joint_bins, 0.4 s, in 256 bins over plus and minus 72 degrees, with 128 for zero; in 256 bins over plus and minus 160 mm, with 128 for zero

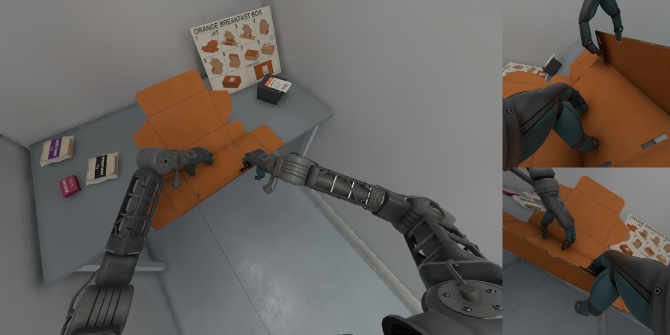R joints 20 49 -38 123 26 -60 43, 516 -163 840, 16 15 -97, 96 21 20, 46, tips 15 17 124, 22 79 126, 4 77 126, -12 77 122. L joints 44 12 -41 76 52 -69 -41, 622 9 818, 17 4 -98, -29 96 -1, 57, tips 15 -10 124, 21 -83 125, 4 -82 125, -13 -82 122. Torso joints 287. Base. Camera 222 -27 1435, 45 -20 -87, -41 -91 0

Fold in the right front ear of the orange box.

123 129 129 131 122 132 131 119 128 128 128 128 127 128 128 128 128 128 128 128 128 128 128 128 128 128 128 144 128 126 128 128 129 128 128 128 128 128 128 128 128 128 128 128
